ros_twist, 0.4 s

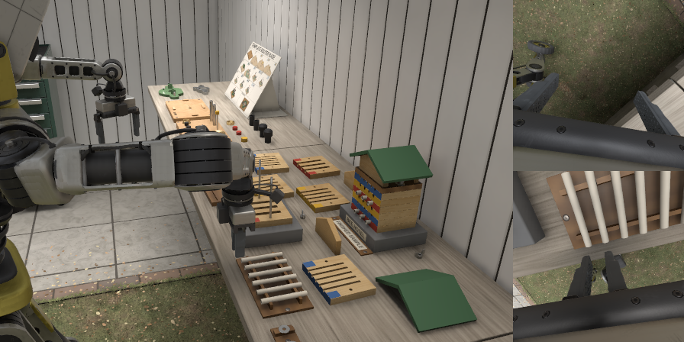R 442 -247 64, 0 0 -100, -34 -94 0, 20. L 428 412 133, 0 0 -100, 99 11 0, 110. Base. Camera -69 -1014 666, 54 74 -41, 81 -58 1

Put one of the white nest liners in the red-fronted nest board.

right_twist: {linear: {x: -0.001, y: -0.002, z: -0.002}, angular: {x: 0.00, y: 0.00, z: 0.00}}
right_gripper: {position: 0.020}
left_twist: {linear: {x: 0.003, y: -0.002, z: 0.000}, angular: {x: 0.00, y: 0.00, z: 0.00}}
left_gripper: {position: 0.110}
cmd_vel: {linear: {x: 0.000, y: 0.000}, angular: {z: 0.070}}
